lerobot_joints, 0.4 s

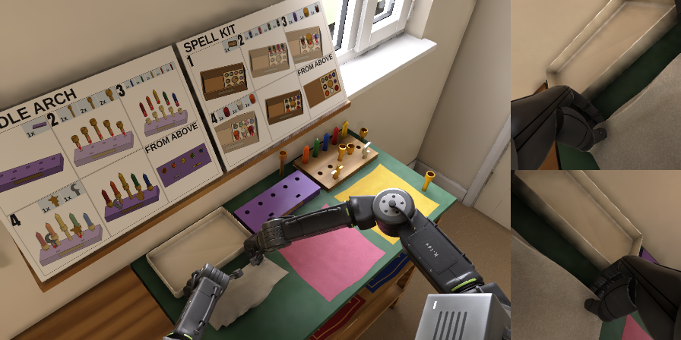R joints 95 21 -116 77 74 -54 66, 620 -83 19, -18 0 -98, 98 1 -18, 6, tips 13 32 103, 18 50 105, 3 50 105, -11 50 103, -23 51 92. L joints 93 24 -113 79 71 -56 66, 617 98 20, -18 0 -98, -98 -1 18, 4, tips 13 -33 103, 18 -49 105, 4 -49 105, -11 -50 102, -23 -50 92. Torso joints 647. Base. Camera 112 346 1091, 53 -45 -72, -64 -77 0
{"right_j1.pos": 94.7, "right_j2.pos": 20.9, "right_j3.pos": -115.9, "right_j4.pos": 76.9, "right_j5.pos": 73.9, "right_j6.pos": -53.6, "right_j7.pos": 65.6, "right_grip.pos": 7, "right_thumb_x.pos": 12.8, "right_thumb_y.pos": 31.8, "right_thumb_z.pos": 103.3, "right_index_x.pos": 17.5, "right_index_y.pos": 49.6, "right_index_z.pos": 104.9, "right_middle_x.pos": 3.4, "right_middle_y.pos": 50.3, "right_middle_z.pos": 104.8, "right_ring_x.pos": -10.8, "right_ring_y.pos": 50.1, "right_ring_z.pos": 102.5, "right_little_x.pos": -23.0, "right_little_y.pos": 50.9, "right_little_z.pos": 92.1, "left_j1.pos": 93.0, "left_j2.pos": 24.3, "left_j3.pos": -112.6, "left_j4.pos": 79.1, "left_j5.pos": 70.9, "left_j6.pos": -55.7, "left_j7.pos": 65.7, "left_grip.pos": 5, "left_thumb_x.pos": 12.7, "left_thumb_y.pos": -32.9, "left_thumb_z.pos": 103.2, "left_index_x.pos": 17.7, "left_index_y.pos": -49.3, "left_index_z.pos": 105.1, "left_middle_x.pos": 3.6, "left_middle_y.pos": -49.4, "left_middle_z.pos": 105.3, "left_ring_x.pos": -10.7, "left_ring_y.pos": -50.1, "left_ring_z.pos": 102.1, "left_little_x.pos": -23.3, "left_little_y.pos": -50.4, "left_little_z.pos": 91.8, "t1.pos": 646.6, "forward.pos": 0.0, "left.pos": 0.0, "turn_left.pos": 0.0}

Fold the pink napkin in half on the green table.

{"right_j1.pos": 94.8, "right_j2.pos": 20.2, "right_j3.pos": -116.2, "right_j4.pos": 75.4, "right_j5.pos": 74.9, "right_j6.pos": -53.2, "right_j7.pos": 64.8, "right_grip.pos": 29, "right_thumb_x.pos": 12.2, "right_thumb_y.pos": 20.0, "right_thumb_z.pos": 104.4, "right_index_x.pos": 17.7, "right_index_y.pos": 58.4, "right_index_z.pos": 105.3, "right_middle_x.pos": 3.5, "right_middle_y.pos": 58.5, "right_middle_z.pos": 105.3, "right_ring_x.pos": -10.8, "right_ring_y.pos": 59.0, "right_ring_z.pos": 101.8, "right_little_x.pos": -23.3, "right_little_y.pos": 60.4, "right_little_z.pos": 92.2, "left_j1.pos": 92.8, "left_j2.pos": 24.0, "left_j3.pos": -112.3, "left_j4.pos": 77.9, "left_j5.pos": 71.1, "left_j6.pos": -55.1, "left_j7.pos": 65.0, "left_grip.pos": 27, "left_thumb_x.pos": 12.6, "left_thumb_y.pos": -20.5, "left_thumb_z.pos": 104.4, "left_index_x.pos": 17.8, "left_index_y.pos": -57.8, "left_index_z.pos": 105.2, "left_middle_x.pos": 3.6, "left_middle_y.pos": -57.9, "left_middle_z.pos": 105.1, "left_ring_x.pos": -10.8, "left_ring_y.pos": -58.4, "left_ring_z.pos": 102.2, "left_little_x.pos": -23.4, "left_little_y.pos": -60.4, "left_little_z.pos": 92.0, "t1.pos": 648.1, "forward.pos": 0.0, "left.pos": 0.1, "turn_left.pos": 0.0}
